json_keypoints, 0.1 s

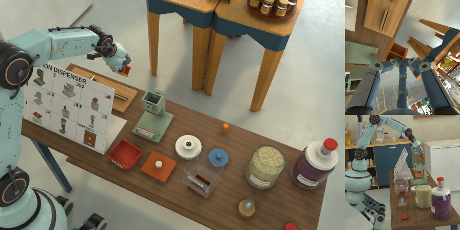R 580 -46 248, 47 1 -88, 88 -2 47, 1, tips 0 -11 147, 7 4 146, -5 4 146. Base. Camera -179 -622 1203, 53 24 -82, 44 -90 2
{"arm": {"points": [522.8, -47.3, 353.3, 570.3, -46.0, 242.6, 589.0, -46.3, 252.6], "thumb": [0.0, -11.5, 146.6], "index": [6.6, 3.9, 145.8], "middle": [-5.1, 4.5, 145.7]}, "base": [0.0, 0.0, 0.000]}

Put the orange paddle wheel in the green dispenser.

{"arm": {"points": [515.1, -94.9, 373.0, 553.2, -94.3, 258.7, 571.8, -94.5, 266.7], "thumb": [0.0, 2.5, 139.1], "index": [-5.2, -4.9, 137.7], "middle": [8.9, -7.3, 134.7]}, "base": [-0.1, -0.1, 0.000]}
